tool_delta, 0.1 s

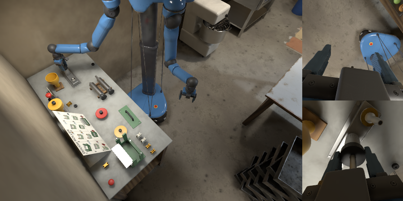R -783 1239 1085, 1 100 0, 10 0 100, 53. L 298 1206 732, 0 100 0, -97 0 26, 94. Base. Camera 1380, 1 86 51, 100 -1 0

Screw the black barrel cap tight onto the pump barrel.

R502500498500500555491 L500501500
